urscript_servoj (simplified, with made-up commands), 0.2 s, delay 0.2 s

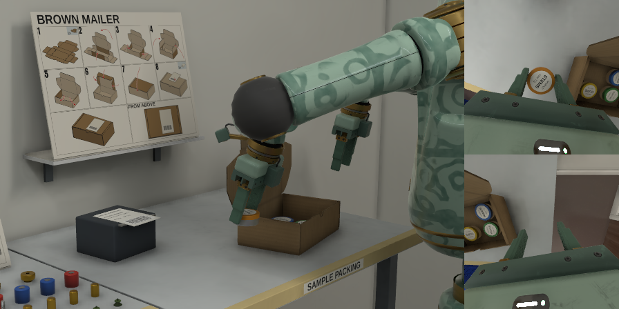R joints 45 64 -56 135 89 -109 102, 366 -268 930, 21 -2 -98, -7 -100 0, 60. L joints 74 42 -92 119 78 -95 105, 438 150 901, 31 -2 -95, -9 -100 0, 50. Torso joints 358. Base. Camera -103 1425 1280, 40 -90 -19, -91 -41 1
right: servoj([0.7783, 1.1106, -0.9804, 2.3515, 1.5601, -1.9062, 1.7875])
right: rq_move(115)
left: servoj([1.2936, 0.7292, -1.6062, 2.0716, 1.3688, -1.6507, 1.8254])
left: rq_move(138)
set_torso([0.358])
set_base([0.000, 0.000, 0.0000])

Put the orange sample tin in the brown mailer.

right: servoj([0.7780, 1.1114, -0.9802, 2.3530, 1.5596, -1.9055, 1.7880])
left: servoj([1.3080, 0.4109, -1.6277, 1.9235, 1.4179, -1.7690, 2.0337])
left: rq_move(161)
set_base([0.000, 0.000, 0.0004])
